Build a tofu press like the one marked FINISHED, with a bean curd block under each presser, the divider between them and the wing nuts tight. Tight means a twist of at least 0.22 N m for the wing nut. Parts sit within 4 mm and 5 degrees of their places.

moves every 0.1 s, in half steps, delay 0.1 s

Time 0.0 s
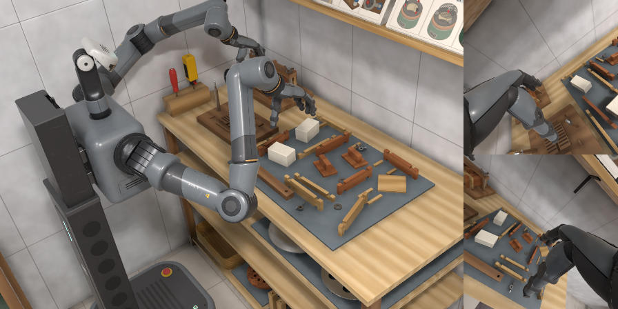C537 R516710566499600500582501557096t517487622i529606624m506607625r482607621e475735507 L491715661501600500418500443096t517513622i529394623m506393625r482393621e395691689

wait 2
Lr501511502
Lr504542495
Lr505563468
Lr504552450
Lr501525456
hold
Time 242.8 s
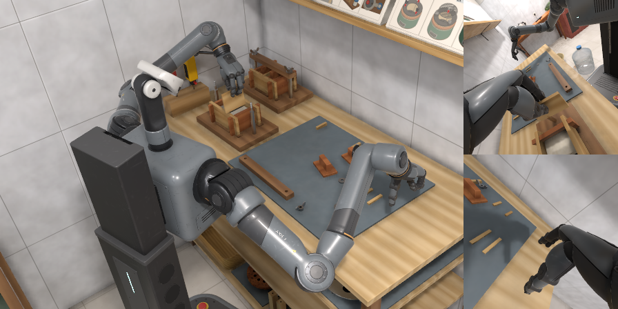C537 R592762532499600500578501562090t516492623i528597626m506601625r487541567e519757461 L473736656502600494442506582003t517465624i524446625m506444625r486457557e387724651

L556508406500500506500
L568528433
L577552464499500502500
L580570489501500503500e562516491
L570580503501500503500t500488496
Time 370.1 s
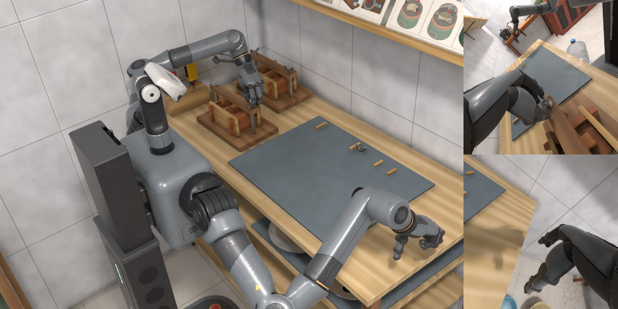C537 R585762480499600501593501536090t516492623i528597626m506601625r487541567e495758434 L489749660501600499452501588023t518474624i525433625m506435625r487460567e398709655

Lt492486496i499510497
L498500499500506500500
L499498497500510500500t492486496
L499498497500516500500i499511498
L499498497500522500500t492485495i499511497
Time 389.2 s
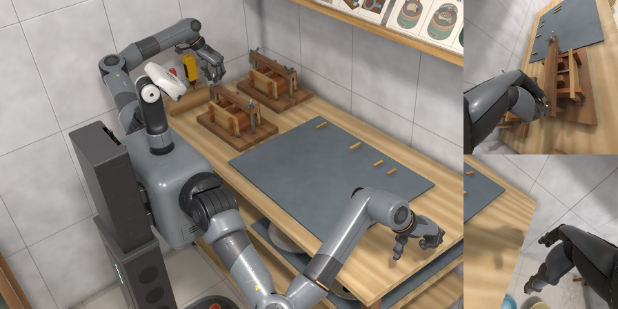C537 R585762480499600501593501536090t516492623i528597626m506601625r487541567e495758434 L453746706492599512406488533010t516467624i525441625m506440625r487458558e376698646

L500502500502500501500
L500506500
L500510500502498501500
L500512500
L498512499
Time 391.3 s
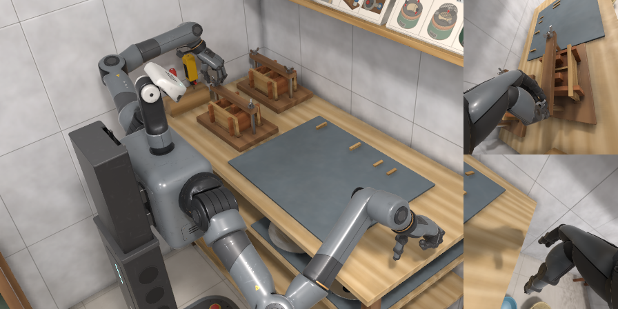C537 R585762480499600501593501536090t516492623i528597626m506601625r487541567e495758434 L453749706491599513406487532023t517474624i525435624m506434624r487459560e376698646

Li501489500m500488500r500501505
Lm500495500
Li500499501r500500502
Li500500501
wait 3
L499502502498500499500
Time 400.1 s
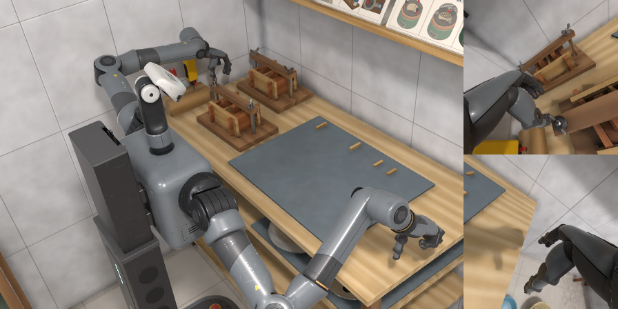C537 R585762480499600501593501536090t516492623i528597626m506601625r487541567e495758434 L459749718499600502428501431046t517484623i527421625m506421624r487460566e372696644

L503484497500498500500t503497500
R501500498 L503476497500494500500
L502474494501486498500t503499500
L500476489501474498500
L495486487500462500500t500495500i499506499m500505500
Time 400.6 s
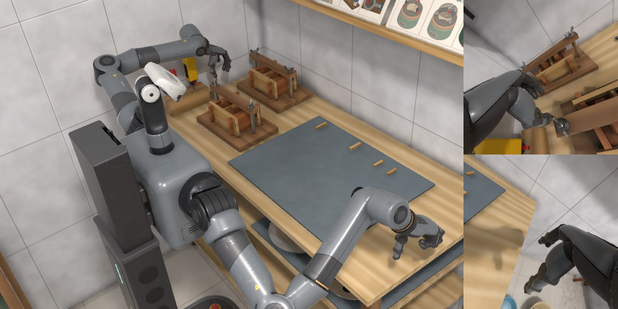C537 R585762480499600500593501536090t516492623i528597626m506601625r487541567e495758434 L460745717500600502432502427044t518482623i527421625m506421624r487460566e372696643

L489492485500450500500t499490500i499511499m500511500
L487498484500444500500i499512500m500512500
R499500502 L487500484500444500500t499499500i500501500m500501500
L489500485500444500500t501487497i500506499m500505498r500500498
L489500485500444500500t500499500i500504500m500504500r500500501
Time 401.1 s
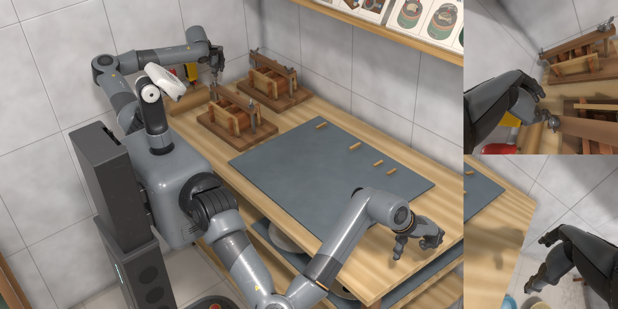C537 R585762480499600501593501536090t516492623i528597626m506601625r487541567e494758434 L457743713499600502471502404025t517473623i526431625m506431624r487460566e371695642

L489500485500444500500t501493498i500506499m500506499r500500499
L491500485500444500500t502483494i499511497m500511497r500500498
L491500485500444500500t500502501i500499500m500500501r500500501e529510518
L491500485500446500500t500494498i500504499m500504499r500500499e530508517
R501500498 L493504484500452500500t498512504i500495502m500495502r500500502
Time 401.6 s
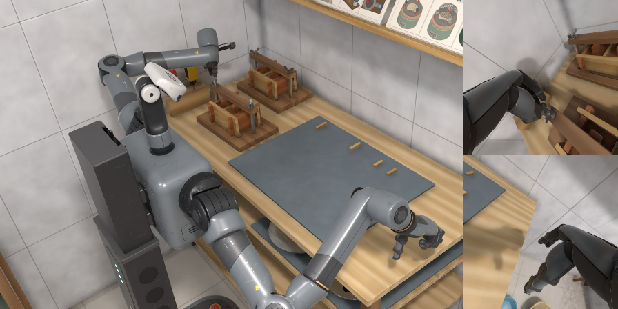C537 R585762480499600501593501536090t516492623i528597626m506601625r487541567e495757434 L454743709500600502524502403002t518459620i525440622m506440622r487460565e376698646

L495514487497460501500m500497501
L495518491497474501500
L495522496t500504501
L496522498500506500500
L498516499500520500500
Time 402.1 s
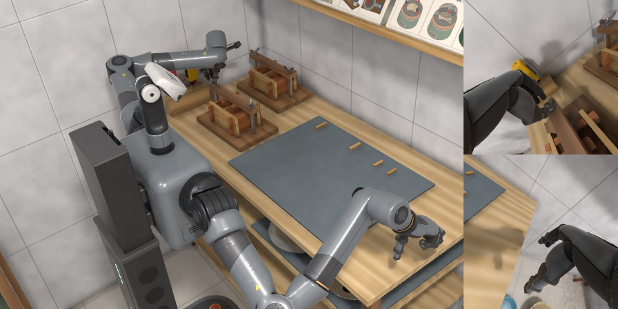C537 R586762480499600501593501536090t516492623i528597626m506601625r487541567e495758434 L452746707499600501552501414019t516471623i525436624m506435624r487460567e381700649

L500510500500536500500
L499504502500548500500
L499500502498554499500
L497500501498556499500
L499500502498556499500
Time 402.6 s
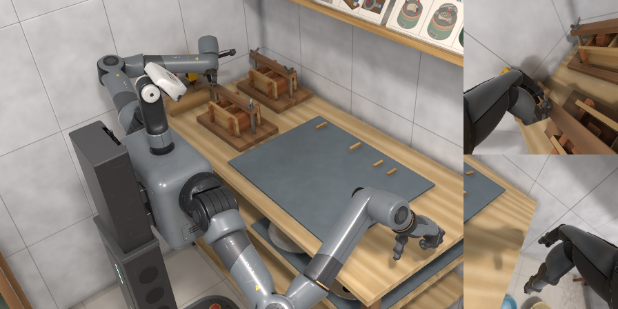C537 R585762480499600501593501536090t516492623i528597626m506601625r487541567e495758434 L453749707499600501519501402020t518472624i525435625m506435624r487460567e373697644

L499500502501556498500
L499500502501558498500t498499500
L499500502498558499500
L499500502498554499500
L499500502499552497500t497499499
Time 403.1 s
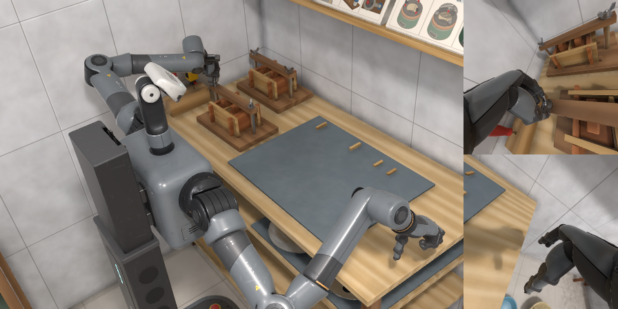C537 R585762480499600501593501536090t516492623i528597626m506601625r487541567e495758434 L453749707500600501467501406021t518472624i525434625m506435624r487460567e366692637

L499500502501548498500
L500500500500542500500i500502500
L502500501500540500500
L502500501498540499500t496499500
L500500500498538499500i500503499
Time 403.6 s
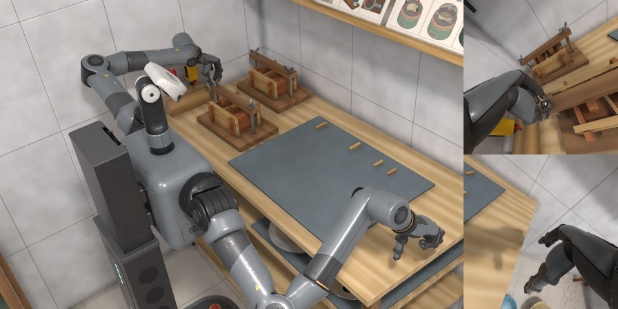C537 R585762480499600501593501536090t516492623i528597626m506601625r487541567e495758434 L453749708501600501430501428021t518472623i525434625m506435624r487460567e364691636

L500500500500538500500
L502500501500540500500t495498499
L502500501500540500500i500504499
L500500500500536500500t495497499
L500500500500532500500
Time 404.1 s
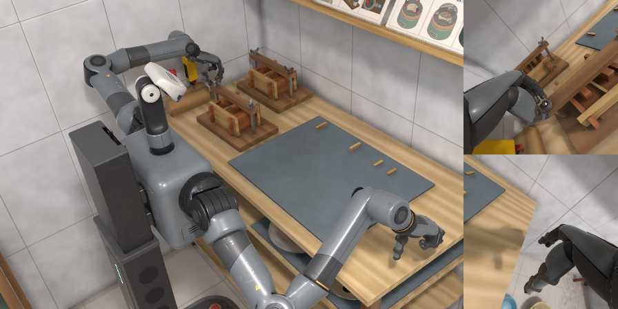C537 R585762480499600501593501536090t516492623i528597626m506601625r487541567e495758434 L453749708501600500410501457022t518473624i525434625m506435624r487460567e366693638

L501500498500526500500t494497499i500504499
L501500498500518500500i500505499
L500500500499512502500t494496499
hold
Lt493496499
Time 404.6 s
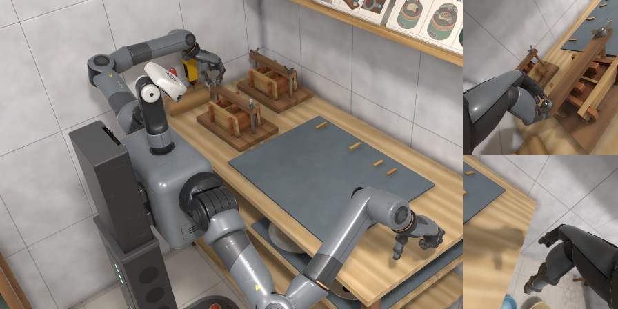C537 R585762480499600501593501536090t516492623i528597626m506601625r487541567e495758434 L453749708501600500403501475022t518473624i525434625m506435624r487460567e368694640

Li499506499
hold
Lt493495498
Lt492495498
L498500499500504500500
L498500499500508500500t492494498i499506498
L500500500500514500500
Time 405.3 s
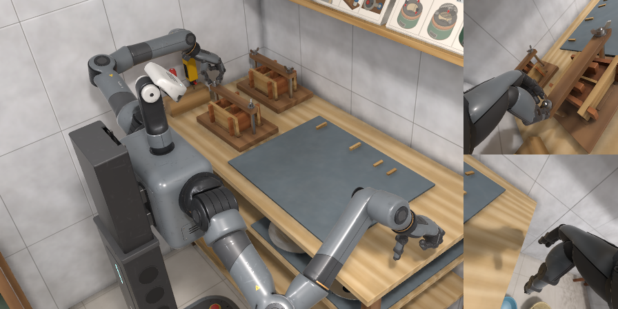C537 R585762480499600501593501536090t516492623i528597626m506601625r487541567e495758434 L453749708501600500403501476021t517472624i525434625m506435624r487460567e369694640

L500500500500520500500i499507498
L500500500500520500500
L500500500500516500500
L500500500500512500500t492494498
Li499508498
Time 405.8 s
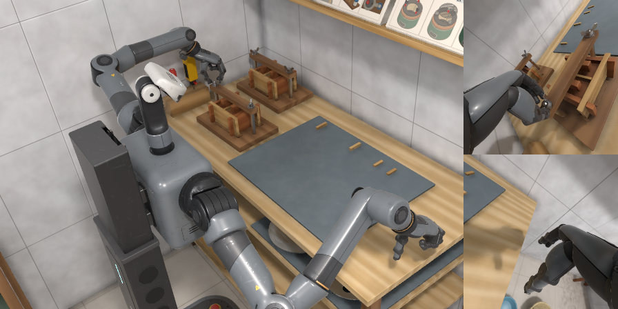C537 R585762480499600501593501536090t516492623i528597626m506601625r487541567e495758434 L453749708501600500401501488021t517472624i525434625m506435624r487460567e370695642

hold
Lt492493498
hold
Li499509498
hold
L498500499500500500500t492496498i500506498m500497500
L498500499500496500500t492497498i500505498
L498500499500486500500
L498500499500474500500i500504498
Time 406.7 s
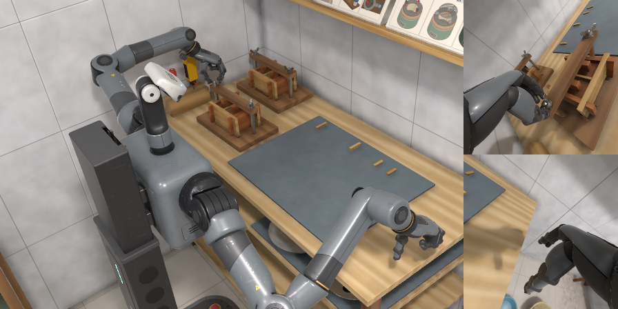C537 R585762480499600501593501536090t516492623i528597626m506601625r487541567e495758434 L453749708501600500401501487022t517472624i525434625m506433624r487460567e370695642

L497496501500466500500t493498498
L497490501500462500500t495499499i500502499
L497480501500468500500
L500472500500478500500t499499500i500500501
L502470501502488501500t501500500i500498501
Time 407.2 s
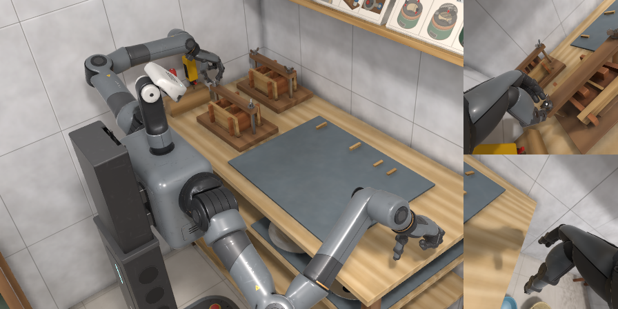C537 R585762480499600501593501536090t516492623i528597626m506601625r487541567e495758434 L453747708501600499409500458021t510472622i525436623m506432624r487460567e366692638

L500476500t505502501i500496501
L500482500t506503501
hold
hold
L500500500
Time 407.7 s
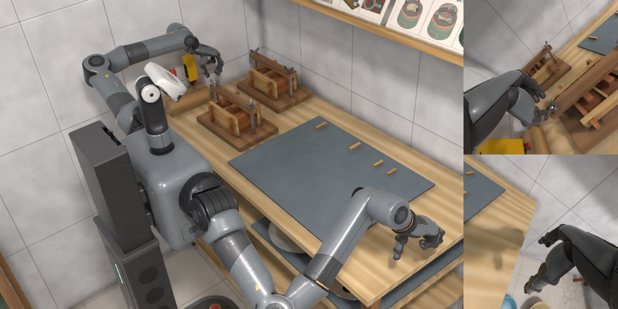C537 R585762480499600501593501536090t516492623i528597626m506601625r487541567e495758434 L453741708501600500412501453025t516474623i525433624m506432624r487460567e365692637

hold
Lt501500500
hold
L501496498
L500486496
L500470485
L502450468
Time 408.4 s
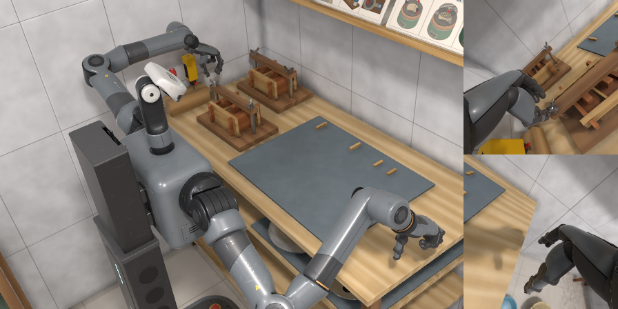C537 R585762480499600500593501536090t516492623i528597626m506601625r487541567e495758434 L453739707500600500412500453025t517474623i525432624m506432624r487460567e365692637

L505432446t500507500i501494500m500494500e479498483
L507422425500498500500t500512500i501488500m500488500e473496476
L507422419t500517500i502484500m500484500
L506432422t500518500i502482500m500482500
L506446438498500499500t500518500i502482500m500482500
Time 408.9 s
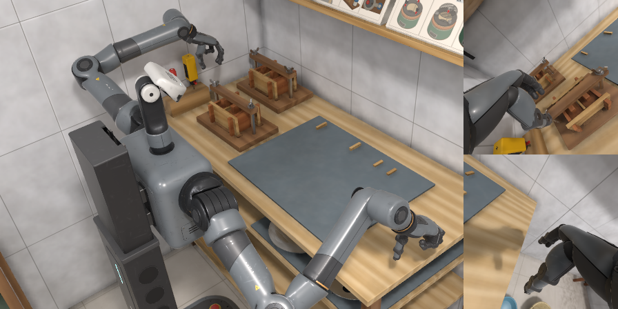C537 R585762480499600501593501536090t516492623i528597626m506601625r487541567e495757434 L455720690501600501412501452052t517487623i527419625m506419625r487460567e360690631

L504466458t500515501i502483500m500482500
L502482479t500517498i501485499m500483500
L501494492
Li500495499
hold
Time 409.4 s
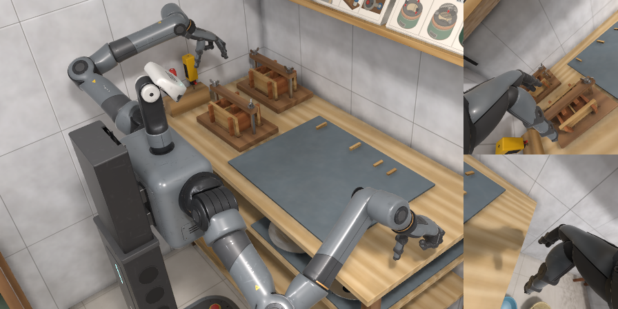C537 R585762480499600501593501536090t516492623i528597626m506601625r487541567e494757434 L455714682501600500412501452096t517511622i529395624m506394625r487460567e358689629

hold
hold
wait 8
L500498500
hold
hold
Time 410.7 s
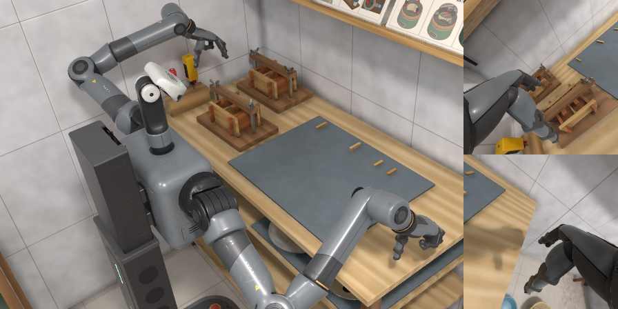C537 R585762480499600501593501536090t516492623i528597626m506601625r487541567e495757434 L455714682501600500412501452096t517513622i529394623m506393625r487460567e358689629

hold
hold
hold
hold
hold
